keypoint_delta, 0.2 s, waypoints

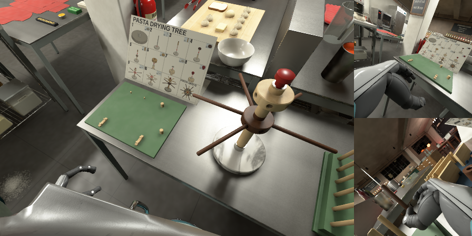R 641 515 191, -18 0 98, 98 0 18, 14, tips 18 27 107, 17 67 108, 7 44 74. L -270 573 167, 76 50 42, 49 -1 -87, 54, tips 15 -12 124, 21 -81 125, 4 -81 125. Base. Camera 634, 0 81 59, 100 0 0

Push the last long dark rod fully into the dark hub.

R498500512505501502497501500t500500500i500500500m500500500 Lt500500500m500500500
